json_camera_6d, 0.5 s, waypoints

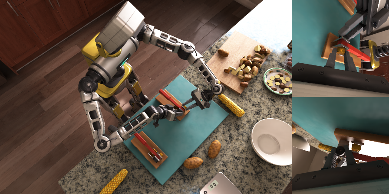R 189 91 1193, 75 4 65, -60 -37 71, 25. L 236 56 1211, -74 47 48, -60 -78 -18, 23. Base. Camera 1191, -4 -44 -90
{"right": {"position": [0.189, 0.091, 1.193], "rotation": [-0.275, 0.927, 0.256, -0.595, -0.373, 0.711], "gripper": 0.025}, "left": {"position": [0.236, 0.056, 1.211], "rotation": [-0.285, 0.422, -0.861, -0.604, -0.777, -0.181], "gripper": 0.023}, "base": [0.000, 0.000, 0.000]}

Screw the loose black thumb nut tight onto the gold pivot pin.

{"right": {"position": [0.191, 0.092, 1.192], "rotation": [-0.465, 0.778, 0.422, -0.677, -0.620, 0.397], "gripper": 0.000}, "left": {"position": [0.235, 0.055, 1.212], "rotation": [-0.509, 0.167, -0.844, -0.690, -0.665, 0.284], "gripper": 0.000}, "base": [0.000, 0.000, 0.000]}
